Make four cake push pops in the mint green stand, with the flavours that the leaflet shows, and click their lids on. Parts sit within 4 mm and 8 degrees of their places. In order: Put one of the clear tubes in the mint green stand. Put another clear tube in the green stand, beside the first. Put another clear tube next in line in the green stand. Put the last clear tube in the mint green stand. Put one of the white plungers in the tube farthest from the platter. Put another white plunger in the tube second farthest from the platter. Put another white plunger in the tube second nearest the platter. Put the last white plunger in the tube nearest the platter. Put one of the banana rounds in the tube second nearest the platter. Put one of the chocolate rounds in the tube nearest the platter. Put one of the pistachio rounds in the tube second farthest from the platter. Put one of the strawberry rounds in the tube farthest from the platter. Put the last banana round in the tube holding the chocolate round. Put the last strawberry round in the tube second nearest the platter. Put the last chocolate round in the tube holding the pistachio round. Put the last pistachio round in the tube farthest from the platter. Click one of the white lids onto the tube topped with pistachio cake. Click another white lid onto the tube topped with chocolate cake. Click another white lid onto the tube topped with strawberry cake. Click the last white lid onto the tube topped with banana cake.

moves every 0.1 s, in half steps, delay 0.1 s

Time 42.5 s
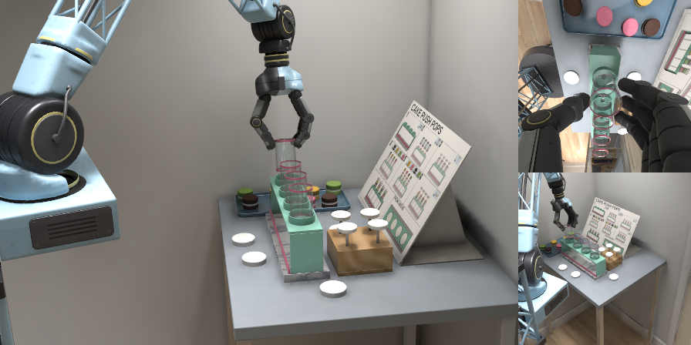C519 R512634696506598480599497511045t500466676i530529678m500534679r470529678e451493640

R497518499
R500514500t500503499
R501512502
R500508504502500499500
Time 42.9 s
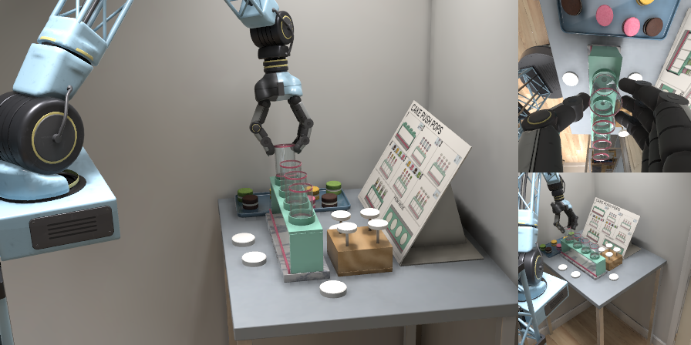C519 R512637696506598479599496511045t500466676i530529678m500535679r470529678e452495642

R499508503506500499500
R500508496511500500500
R502508488516500502500m500494499
R502506484519500503500t500504499
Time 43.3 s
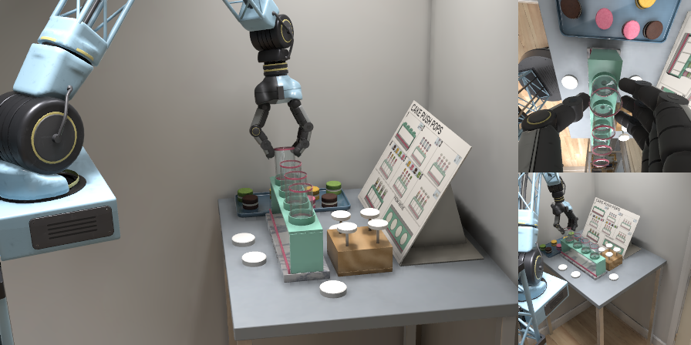C519 R512639696507598484599495511045t500466676i530529678m500534679r470529678e453493639

R503508481520500502500
R501508482519500503500t500502500m500497499
R501506487516500502500t500499500m500500501
R502504490511500500500i500501500m500501500r500501500
